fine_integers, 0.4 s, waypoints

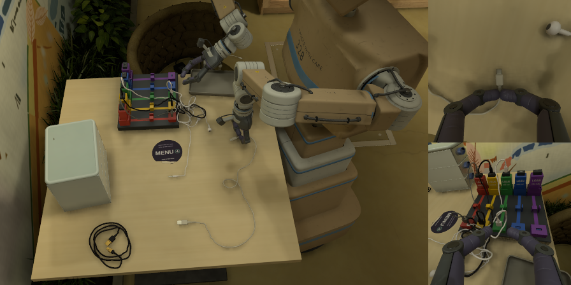R 434 -228 103, 83 0 -55, -11 -98 -17, 23, tips 0 -20 147, 0 20 147. L 317 6 1, 0 0 -100, 7 -100 0, 0, tips 0 8 130, 0 -7 132. Base. Camera 685 730 1124, -20 -53 -82, -94 34 1
43404,-22776,10317,-26755,2708,-14335,2283,0,-1986,14654,0,1957,14662,31659,569,66,-31380,-1056,37,0,0,820,12972,0,-678,13170,0,0,0

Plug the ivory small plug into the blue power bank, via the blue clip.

43420,-22808,10297,-26780,2699,-14331,2293,0,-1983,14659,0,2029,14700,31676,514,33,-31386,-1023,20,677,0,1530,12971,0,-1372,13067,-1,-7,0
